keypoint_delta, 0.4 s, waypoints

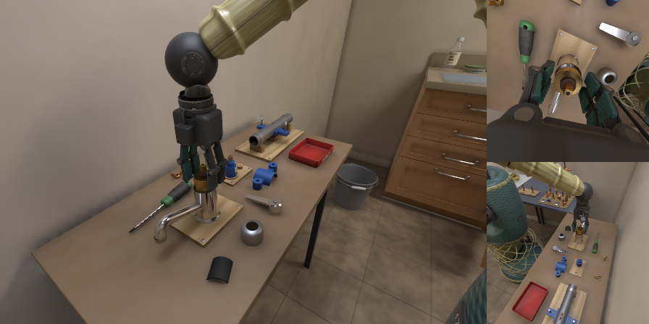R -86 289 426, 0 100 1, 87 1 -49, 56. Camera 1199, 0 52 86, 100 0 0

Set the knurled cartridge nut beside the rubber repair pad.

R501499500539500534459501466
